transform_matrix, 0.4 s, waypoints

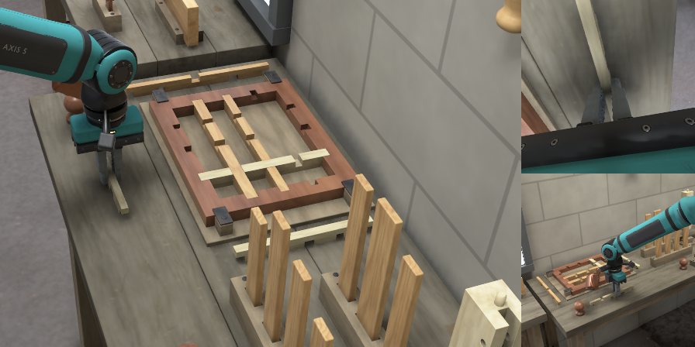R 762 56 718, 0 0 -100, -94 35 0, 11. Camera 139 -931 1662, 55 55 -63, 74 -67 5
matrix: -0.353 -0.936 -0.002 0.762 -0.936 0.353 0.004 0.056 -0.003 0.003 -1.000 0.718; gripper: 0.011

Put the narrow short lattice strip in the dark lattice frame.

matrix: -0.616 -0.788 0.004 0.790 -0.788 0.616 -0.002 0.056 -0.001 -0.005 -1.000 0.770; gripper: 0.000
